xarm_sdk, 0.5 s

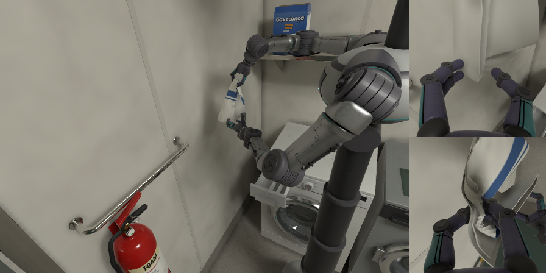R 454 -86 1482, 55 5 -83, -83 3 -55, 0, tips 0 -6 95, 8 3 97, -8 7 95. L 438 -25 1337, 78 -62 -8, -62 -74 -26, 30, tips 0 21 96, 8 -21 97, -8 -21 97. Camera 38 680 1803, 53 -65 -54, -82 -56 -13
right.set_servo_cartesian([454.4, -86.0, 1482.4, -146.3, 3.6, -90.0])
right.set_gripper_position(2)
right.move_thumb(0.0, -6.3, 94.6)
right.move_index(7.6, 3.5, 97.5)
right.move_middle(-7.6, 7.1, 95.1)
left.set_servo_cartesian([437.7, -25.1, 1337.4, -107.2, -74.3, -112.0])
left.set_gripper_position(310)
left.move_thumb(0.0, 21.1, 96.1)
left.move_index(7.6, -20.6, 96.8)
left.move_middle(-7.6, -20.6, 96.8)

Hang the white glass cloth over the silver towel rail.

right.set_servo_cartesian([454.4, -86.0, 1482.5, -146.3, 3.6, -89.9])
right.set_gripper_position(0)
right.move_thumb(0.0, 22.4, 68.8)
right.move_index(7.6, -24.4, 75.6)
right.move_middle(-7.6, -15.0, 81.1)
left.set_servo_cartesian([468.4, -35.4, 1326.7, -109.3, -74.0, -110.0])
left.set_gripper_position(312)
left.move_thumb(0.0, 21.7, 96.0)
left.move_middle(-7.6, -21.4, 96.5)
